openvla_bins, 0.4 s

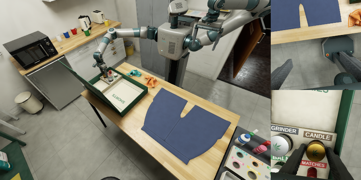R -346 -167 1449, 11 67 74, -74 -44 50, 58. L 472 -310 883, 11 67 74, -75 -44 50, 128. Base. Camera 978, -11 -67 -74

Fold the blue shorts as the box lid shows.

138 92 89 128 128 128 159 128 128 128 128 128 128 255 128 128 128
